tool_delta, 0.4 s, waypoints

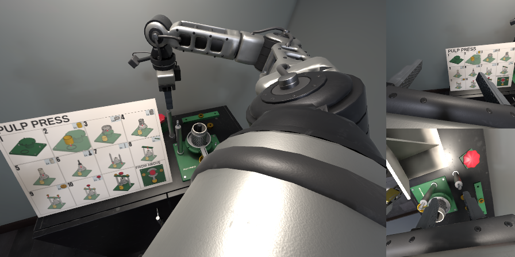R -83 333 443, 0 100 0, -19 0 98, 50. L -404 131 3, -26 39 88, 94 30 14, 110. Base. Head -57 47. Camera 554, 0 73 68, 100 0 0

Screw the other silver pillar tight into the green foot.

R506523506500500489500 L500500500 B500500500
